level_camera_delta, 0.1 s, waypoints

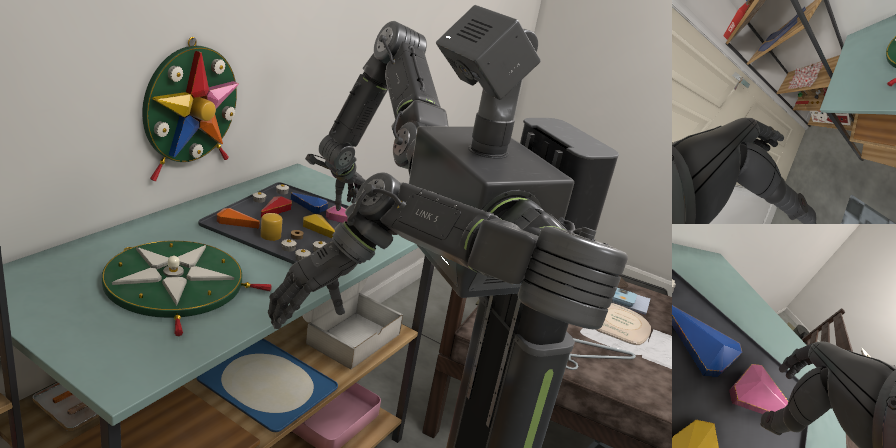R 105 776 1716, 0 100 0, 53 0 85, 52, tips 12 7 104, 20 72 105, 5 72 105, -8 34 56, -18 32 50. L 18 573 870, 0 100 0, 95 0 30, 81, tips 13 10 103, 18 -89 104, 3 -90 105, -11 -90 102, -24 -88 86. Base. Camera 831, 5 44 90, 99 -10 0

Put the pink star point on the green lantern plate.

R501505501500500500501t500500500i500500500m500499500l500500500 L500500499500500500500 B500500501
